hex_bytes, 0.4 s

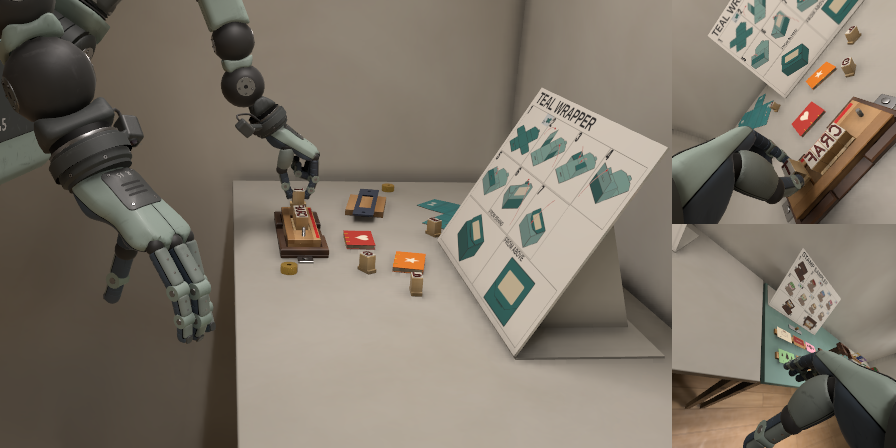R -136 286 630, 0 100 0, 86 0 -52, 81, tips 13 -10 103, 18 89 104, 3 90 105, -11 90 102. L -47 393 1354, -1 100 0, -99 -1 -12, 7, tips 13 -25 104, 13 -53 105, 6 -38 53, -9 -36 47. Base. Camera 461, 1 31 95, 100 -4 0

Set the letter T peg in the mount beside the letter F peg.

8047FD7FE8008008000008008008008008008008008008008008008007FB7FE855800800800FFF800800800800800800800800800800800800800800800
